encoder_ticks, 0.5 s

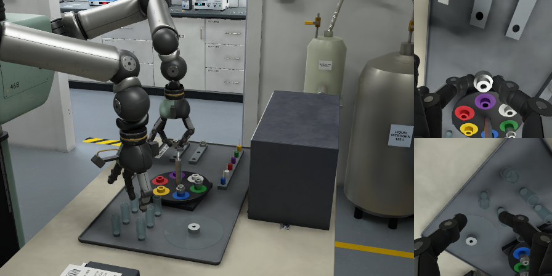R joints 118 30 -128 91 -67 24 6, 586 -228 121, -1 0 -100, -78 62 1, 40, tips 0 -30 145, 23 101 131, 0 28 147, -23 101 131. L joints 113 29 -116 103 -72 16 -2, 528 153 102, 0 1 -100, 96 28 0, 18, tips 0 19 144, 23 -83 143, 0 -17 146, -23 -80 145. Torso joints 726. Base. Camera 1036 -1080 670, -29 88 -38, 95 31 0
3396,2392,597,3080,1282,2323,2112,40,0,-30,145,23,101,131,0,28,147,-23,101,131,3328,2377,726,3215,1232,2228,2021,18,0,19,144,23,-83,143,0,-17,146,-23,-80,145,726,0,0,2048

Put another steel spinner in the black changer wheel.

3395,2392,597,3078,1281,2324,2111,40,0,-30,145,23,103,129,0,27,147,-23,103,129,3344,2217,779,3190,1237,2277,2185,4,0,8,140,23,-83,143,0,0,138,-23,-80,144,725,0,0,2048
